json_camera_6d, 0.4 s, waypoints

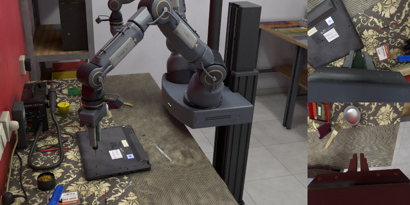R -190 -280 1886, -1 91 41, -24 -40 89, 8. L -191 122 1192, -1 91 41, -25 40 -88, 26. Base. Camera 747, 1 -91 -41
{"right": {"position": [-0.190, -0.280, 1.886], "rotation": [-0.971, 0.090, -0.220, -0.237, -0.395, 0.887], "gripper": 0.008}, "left": {"position": [-0.191, 0.122, 1.192], "rotation": [0.969, 0.111, -0.222, -0.248, 0.397, -0.884], "gripper": 0.026}, "base": [0.000, 0.000, 0.000]}

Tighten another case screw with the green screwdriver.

{"right": {"position": [-0.190, -0.280, 1.886], "rotation": [-0.971, 0.090, -0.220, -0.237, -0.394, 0.888], "gripper": 0.009}, "left": {"position": [-0.185, 0.124, 1.187], "rotation": [0.997, -0.024, 0.079, 0.082, 0.403, -0.911], "gripper": 0.000}, "base": [0.000, 0.000, 0.000]}
